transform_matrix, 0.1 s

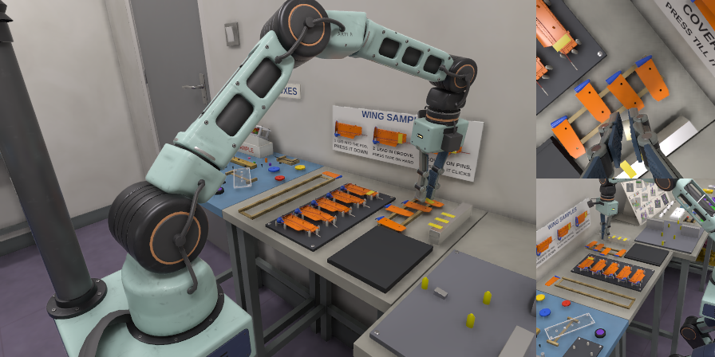R 638 -106 57, 6 11 -99, 91 -42 1, 12. Base. Camera -116 -423 423, 59 71 -38, 75 -66 -7
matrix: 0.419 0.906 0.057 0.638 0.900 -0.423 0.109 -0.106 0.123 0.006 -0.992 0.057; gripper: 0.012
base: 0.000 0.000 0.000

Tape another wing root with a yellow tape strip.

matrix: 0.547 0.834 0.073 0.630 0.827 -0.552 0.108 -0.085 0.131 0.001 -0.991 0.058; gripper: 0.009
